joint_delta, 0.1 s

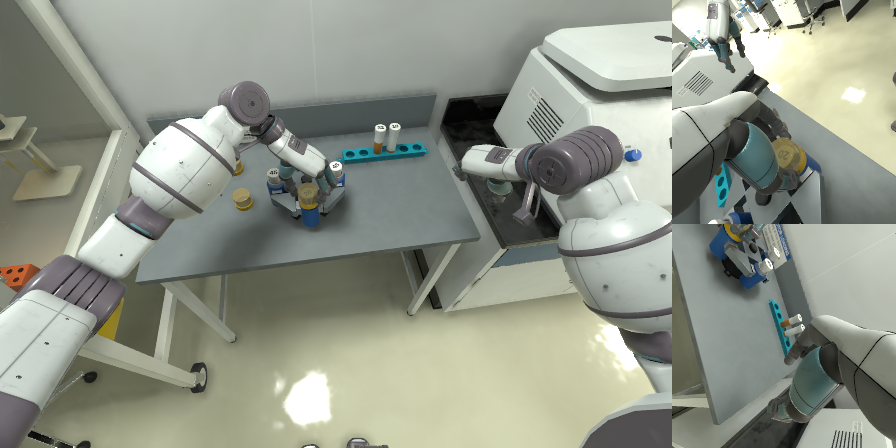R joints 17 41 1 126 37 -76 -25, 592 -362 965, 27 -32 -91, 77 64 0, 42, tips 21 16 153, 21 100 155, 8 55 93. L joints 56 26 -42 92 78 -87 -61, 645 33 909, 3 -1 -100, 25 97 0, 46, tips 22 -23 154, 34 -90 154, 9 -89 154. Torso joints 534. Base. Camera 145 -5 1499, 56 -4 -83, -6 -100 0

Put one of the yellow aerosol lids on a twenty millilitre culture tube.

R500500500500500500500501t500500500i500500500m500500500 L458518525565409573695506t500504500i500496500m500496500 B500500500
